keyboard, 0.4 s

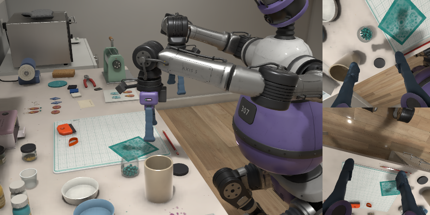R 52 414 1168, 0 100 0, 27 0 -96, 100. L -32 435 871, 1 100 0, 4 0 100, 86. Camera 570, 0 39 92, 100 0 0

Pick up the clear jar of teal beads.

L> a50 f35 s13 e1 x12
